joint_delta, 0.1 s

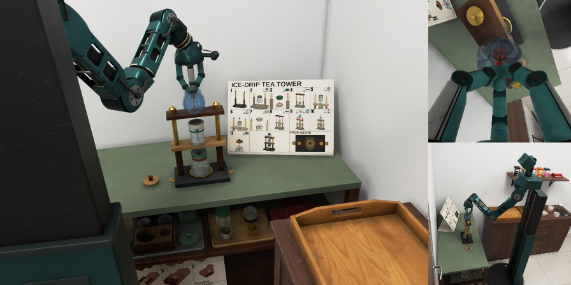R joints 32 28 101 -16 -91 -160, 470 -283 343, 2 -1 -100, -53 85 -2, 0, tips 0 -6 152, 7 4 153, -7 4 153. Torso joints 824. Base. Camera -653 -285 743, 88 -4 -47, -9 -99 -7

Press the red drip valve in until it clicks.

R500502499500494498557t500536471i458476454m541476455 B500500500
